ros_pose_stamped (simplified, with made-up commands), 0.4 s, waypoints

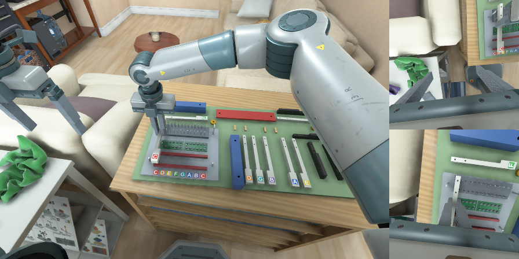R 531 174 76, 0 0 -100, 0 -100 0, 12. L 395 400 236, 0 0 -100, 0 -100 0, 128. Base. Camera 131 10 586, 64 6 -77, 9 -100 0
right_pose: {position: {x: 0.5315, y: 0.1735, z: 0.0756}, orientation: {x: 1.000, y: 0.002, z: 0.000, w: 0.001}}
right_gripper: {position: 0.0115}
left_pose: {position: {x: 0.3952, y: 0.4000, z: 0.2359}, orientation: {x: 1.000, y: 0.000, z: -0.001, w: 0.001}}
left_gripper: {position: 0.1280}
base: {forward: 0.0000, left: 0.0000, turn_left: 0.000}

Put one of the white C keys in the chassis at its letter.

right_pose: {position: {x: 0.5326, y: 0.1744, z: 0.0673}, orientation: {x: 1.000, y: 0.003, z: 0.003, w: 0.001}}
right_gripper: {position: 0.0088}
left_pose: {position: {x: 0.3952, y: 0.4000, z: 0.2359}, orientation: {x: 1.000, y: 0.000, z: -0.001, w: 0.000}}
